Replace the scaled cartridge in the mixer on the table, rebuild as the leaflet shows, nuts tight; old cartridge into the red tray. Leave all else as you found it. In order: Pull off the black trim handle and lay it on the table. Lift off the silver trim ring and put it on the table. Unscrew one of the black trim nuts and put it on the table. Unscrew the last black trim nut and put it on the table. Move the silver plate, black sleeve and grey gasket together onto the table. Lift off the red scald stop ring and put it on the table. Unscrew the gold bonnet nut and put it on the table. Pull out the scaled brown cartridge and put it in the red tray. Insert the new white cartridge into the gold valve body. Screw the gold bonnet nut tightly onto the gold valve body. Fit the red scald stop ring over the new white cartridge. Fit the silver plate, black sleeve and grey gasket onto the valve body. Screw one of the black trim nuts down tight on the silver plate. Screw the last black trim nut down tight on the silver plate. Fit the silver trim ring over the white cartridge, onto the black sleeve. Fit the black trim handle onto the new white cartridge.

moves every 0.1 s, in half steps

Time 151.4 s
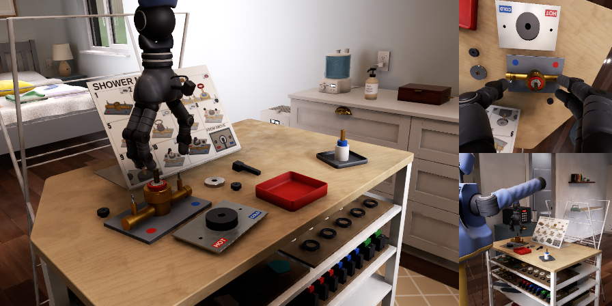C519 R462569445498600496443496418087t500439677i515547676m485549677e545451509

R461528515t500510500i500488487m500488488
R476542509t500510500i500487485m500487484
R488544504t500510499i500490489m500489488
R494536500t500512491i500496494m500496493
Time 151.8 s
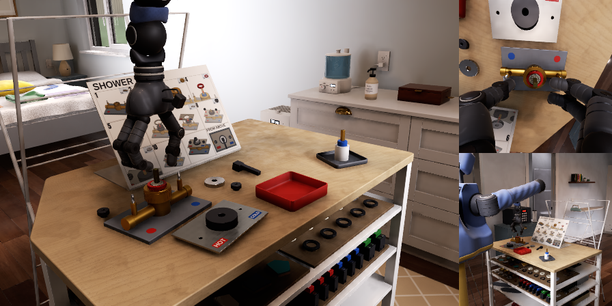C519 R458576447497600495443495418059t500451676i515532661m485533661e543456508

R498522498t500512487i500498499m500497498
Rt500512484i500499500
Rt500510492i500499500
R496504500t500504502i500496499m500496499
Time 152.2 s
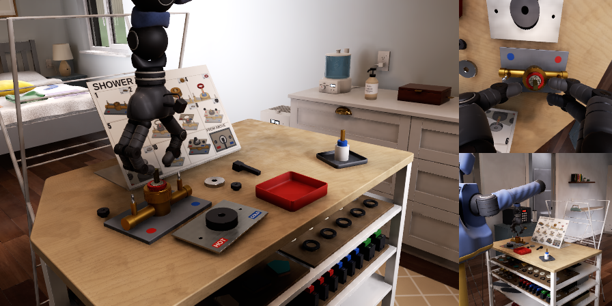C519 R459577447497600495443495418043t500466661i515531660m485531660e543458508

Rt500498503i500499500m500499500
Rt500500497
Rt500502494i500501500m500501500
Rt500501497i500499500m500499500
Rt500504498i500496498m500496498
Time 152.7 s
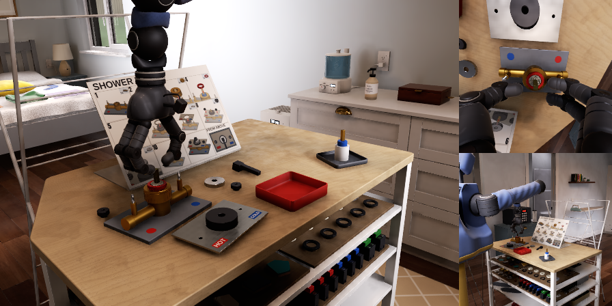C519 R459577447497600495443495418041t500466659i515530660m485530660e543458508

Rt500501499i500501500m500501500
Rt500501499
R496506500
R496518500
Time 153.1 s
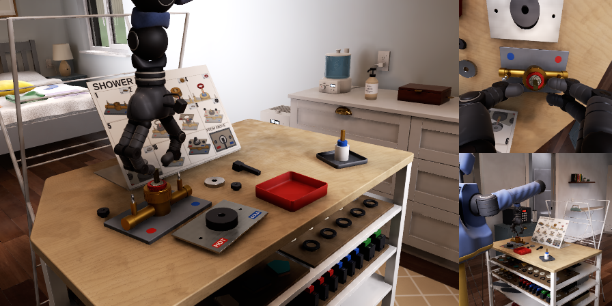C519 R458578447497600495443495418040t500468658i515531660m485531660e543458508

R496534500
R496540500
R496538500
R496524500
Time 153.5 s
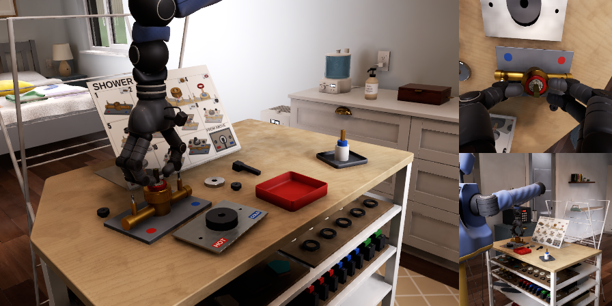C519 R458585447497600495443495418041t500468658i515531660m485531660e542462508

R496512500
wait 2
R496506500
R496510500
R496512500
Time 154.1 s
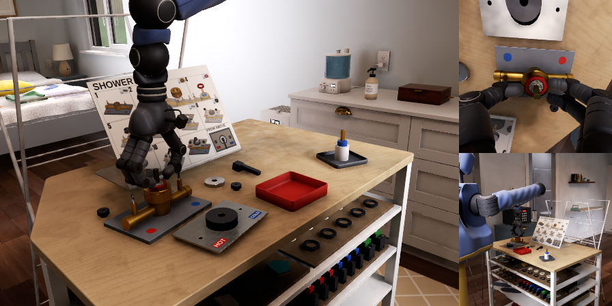C519 R458585447497600495443495418041t500468658i515531660m485531660e542463508

R496514498e510480508
R498514498
R498514498
R496512500
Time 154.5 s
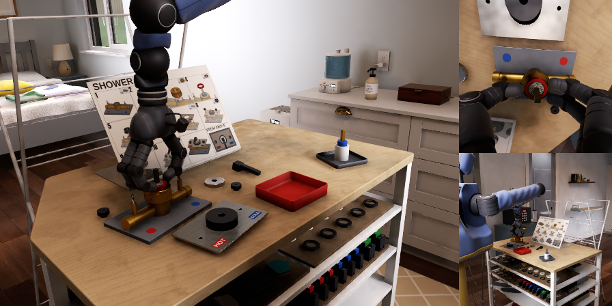C519 R459587447497600496443495418040t500468658i515531660m485531660e541464508

R496502500
Rt500499501
hold
hold
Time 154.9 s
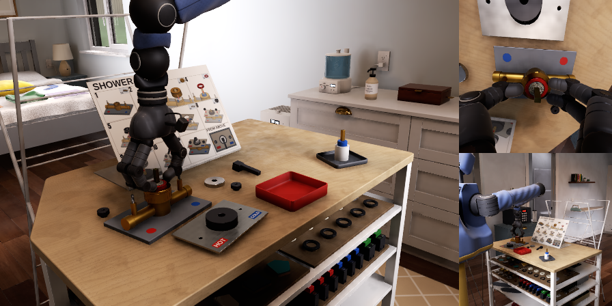C519 R459587447497600496443495418040t500468659i515531660m485531660e541464508

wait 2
R496506500t500505500i500495500m500495500
hold
R496506500t500505500
Rt500503500i500495500m500495500
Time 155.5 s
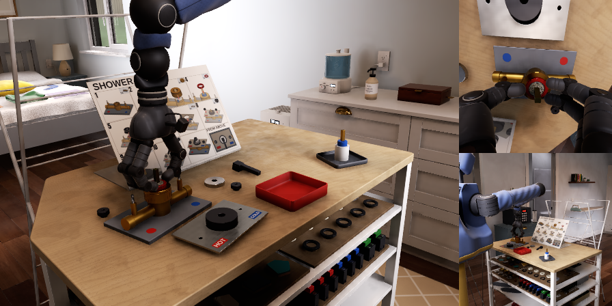C519 R459587447497600495443495418032t500472659i515526660m485527660e541464508

Rt500499500i500499500m500495500
Rt500500499m500499500
R496506498t500503497i500497498m500497498
Rm500498498
Rt500503499i500498499
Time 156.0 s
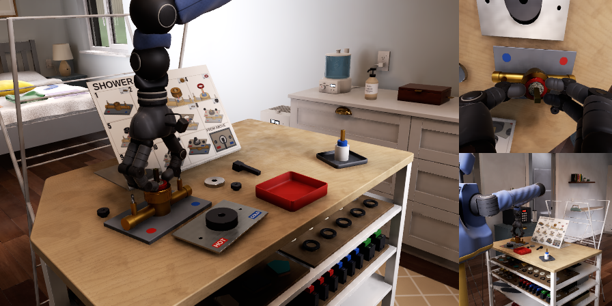C519 R459587447497600495443495418030t500472658i515525659m485525660e541464508

Rt500503499i500497499
R496496500
R496484500t500505499i500495499m500496499
R496472500m500495499
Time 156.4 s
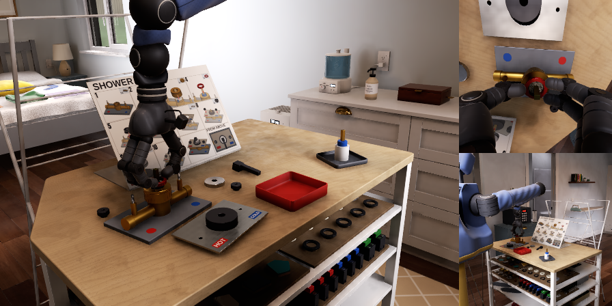C519 R458585447497600495443494418030t500472658i515525660m485525660e542463508

R496466500
R498462502t500506498i500494498
R498460504m500494498
R501464516
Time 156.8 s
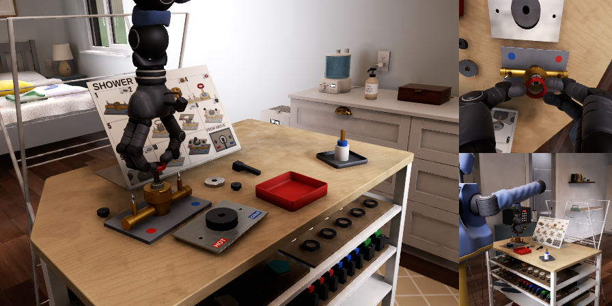C519 R459576448497600495443494418030t500473658i515525660m485525660e543458509

R505474536e533456529
R510490558m500494497e543462541
R515504577
R519518589
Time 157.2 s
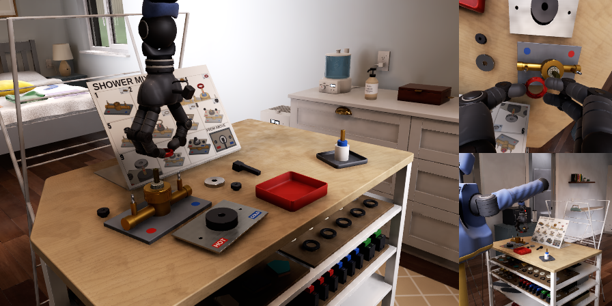C519 R462573461497600496443494418030t500473658i515525660m485525660e549454515

R519536593i500493497
R517550591t500507498e552500556
R517560587
R517564583m500493497
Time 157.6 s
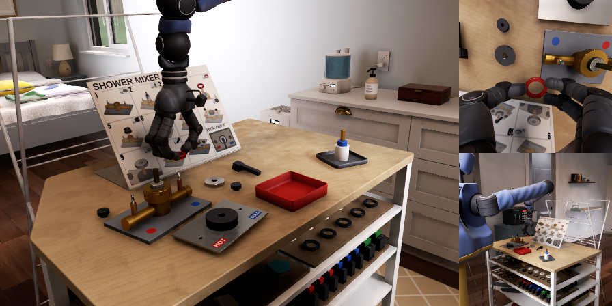C519 R467584480497600495443494418030t500473659i515525660m485525660e557459525

R517568579
R514570568
R508574548e531516531
R501564528
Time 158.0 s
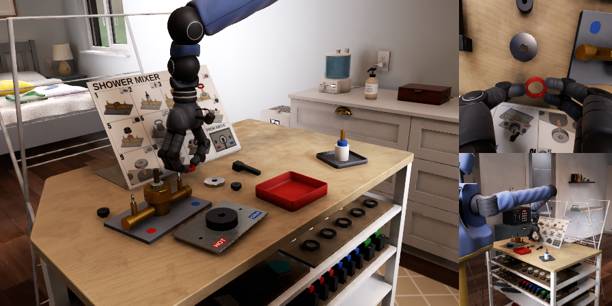C519 R470598493497600495443494418030t500473659i515525660m485525660e561467531

R500552510
R498534502
hold
hold
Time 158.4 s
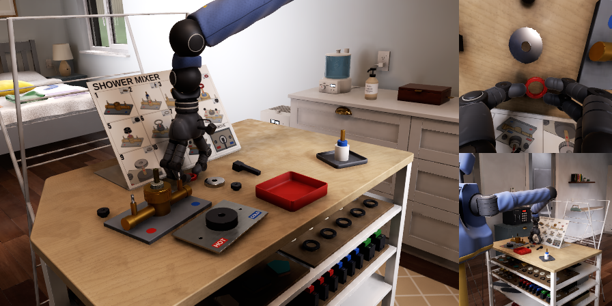C519 R470603494497600495443495418030t500473659i515525660m485525660e561471531

R496504500
R496506500
hold
hold
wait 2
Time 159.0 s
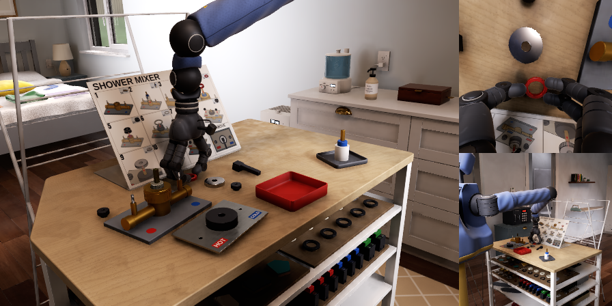C519 R470603494497600495443495418030t500473659i515525660m485525660e560471531

R498508500
R498512500
R496514500
R494514500
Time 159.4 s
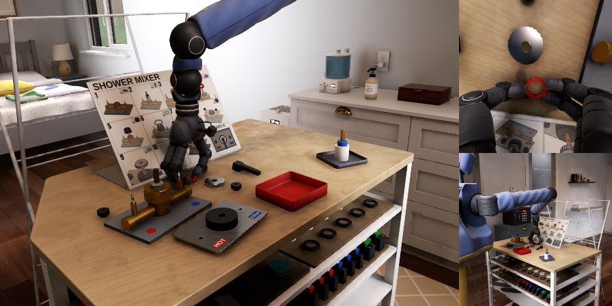C519 R470605494497600495443495418030t500473659i515525660m485525660e560472531

R496514500
R496504500
hold
hold
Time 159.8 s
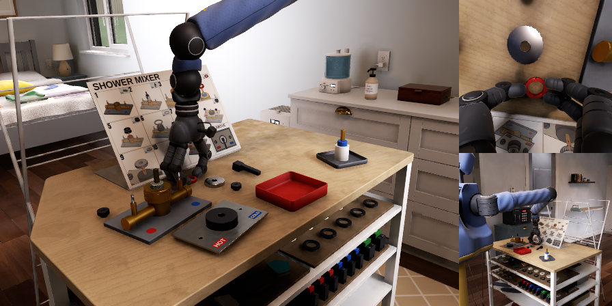C519 R470605494497600495443495418030t500473659i515525660m485525660e560473531

hold
R498504500
hold
Rt500506498m500494497
R496504502t500503499i500497499m500497499
R496504502500502500500t500499500i500501500m500501500
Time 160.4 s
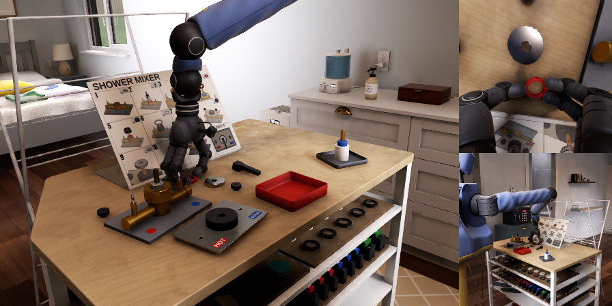C519 R470605494497600496443495418030t500472659i515525660m485525660e560473531

Rt500498500i500502500m500502500
R496504500500500500500t500497500i500503500m500503500
R496490498t500495500i500505500m500505500
R496472500i500505500m500505500
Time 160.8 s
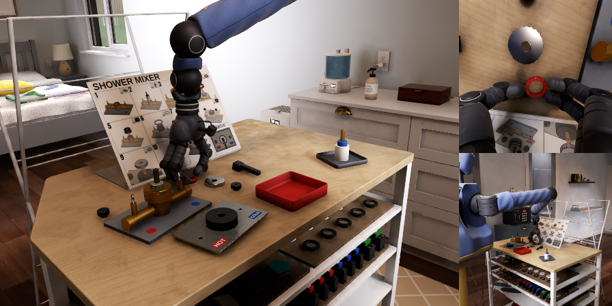C519 R470603494497600496442494419037t500469659i515529660m485529661e561472531

R496462500t500498500
R498464498
R498478498
hold
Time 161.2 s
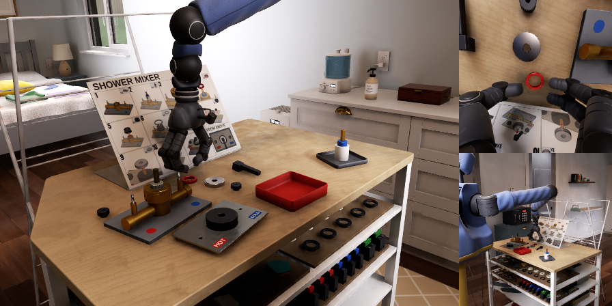C519 R470596494496600496442494419041t500467659i515531660m485531661e562468532

R496504502
hold
hold
Rt500496504i500504504m500504504
Rt500484514i500519514m500519514
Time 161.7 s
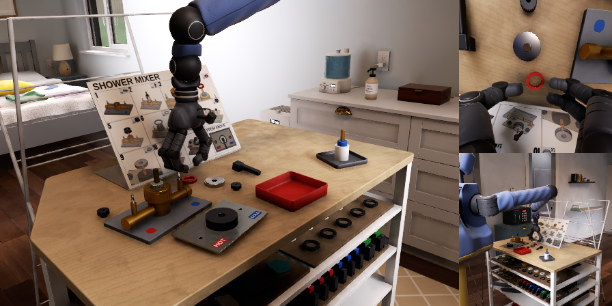C519 R470596494497600495442494419043t500467659i515532661m485532661e562468532

Rt500464520i500540519m500540519
Rt500454515i500551513m500551513
Rt500458505i500536505m500536505
Rt500473498i500518499m500519499
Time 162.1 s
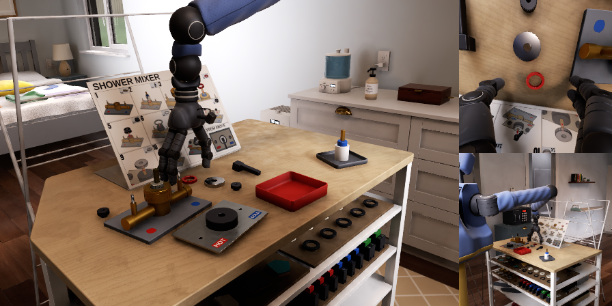C519 R470596494497600496442494419139t500421679i515582679m485582680e562468532

Ri500508498m500508498
Ri500505499m500505499
R496502500t500501499i500500499m500500499
R494492496500504498500t500510500i500489500m500489500
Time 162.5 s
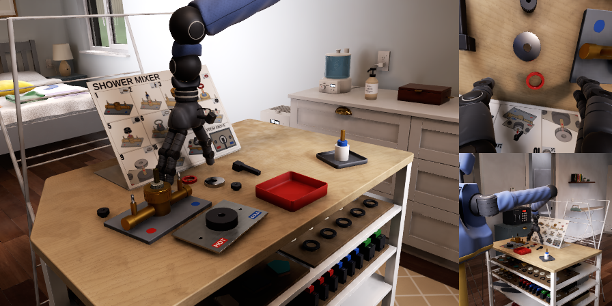C519 R470596494497600496442494419152t500409677i515589678m485590678e562468532

R494478490500512498500t500512500i500488500m500488500
R491456476502524500500t500512500i500488500m500489500e516458507
R487436460502536498500t500509500i500489500m500489500e512446500
R482426443502544498500t500506500i500489500m500489500e504446492
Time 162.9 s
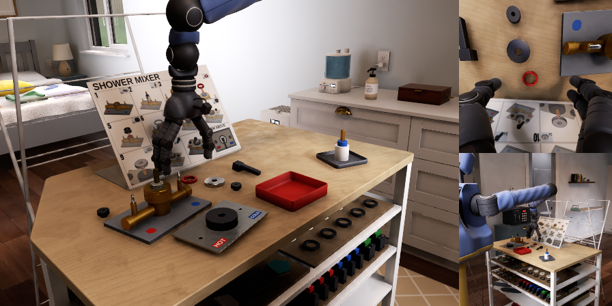C519 R469586489497600497429495429129t500423677i515574678m485575678e561463530

R480428433502548498500t500505500i500489500m500489500e496452486
R477442423500548496500t500506500i500489500m500489500e485462475
R471454411500548496500t500507500i500488500m500489500e471448457
R471468401500548496500t500508499i500488500m500489500e466444447
